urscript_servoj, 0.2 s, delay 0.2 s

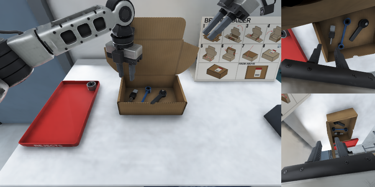R joints 110 32 -105 41 -46 95 -78, 581 -242 1060, 0 50 -87, -100 0 0, 38. L joints 86 16 -76 77 83 -102 32, 503 54 934, 0 0 -100, -46 -89 0, 37. Torso joints 346. Base. Head 0 45. Camera 121 0 1221, 70 0 -71, 0 -100 0
servoj([1.9191, 0.5625, -1.8250, 0.7142, -0.8102, 1.6552, -1.3619]) # right
rq_move(166) # right
servoj([1.5031, 0.2835, -1.3210, 1.3374, 1.4488, -1.7753, 0.5582]) # left
rq_move(169) # left
set_torso([0.346])
set_base([0.000, 0.000, 0.0000])
set_head([0.0017, 0.7894])

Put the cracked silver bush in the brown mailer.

servoj([1.9198, 0.5619, -1.8251, 0.7129, -0.8103, 1.6562, -1.3620]) # right
servoj([1.4850, 0.5505, -1.2873, 1.5397, 1.4880, -1.8025, 0.0602]) # left
